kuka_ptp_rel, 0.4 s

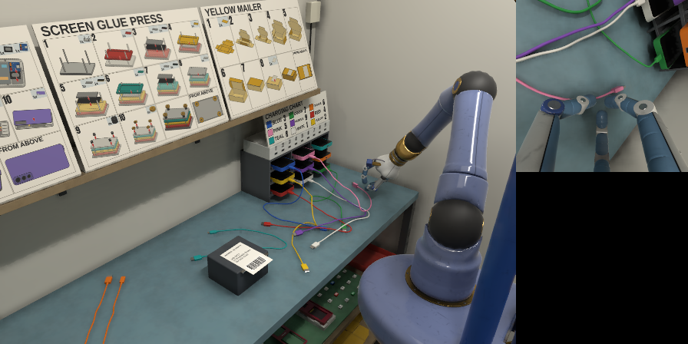R joints 74 41 22 103 40 25 -35, 455 -392 39, 57 1 -82, 41 -87 28, 16, tips 0 -18 144, 11 6 144, -15 8 144. Torso joints 460. Base. Camera -132 875 759, 59 -67 -45, -75 -66 0

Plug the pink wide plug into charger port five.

PTP_REL {A1 -0.35, A2 -1.55, A3 -0.54, A4 0.02, A5 -0.40, A6 1.30, A7 1.22}
GRIP(25.1)
SET_thumb({thumb_x 0.0, thumb_y -4.8, thumb_z 3.2})
SET_index({index_x 9.2, index_y 5.6, index_z 4.2})
SET_middle({middle_x -6.2, middle_y 3.7, middle_z 4.7})
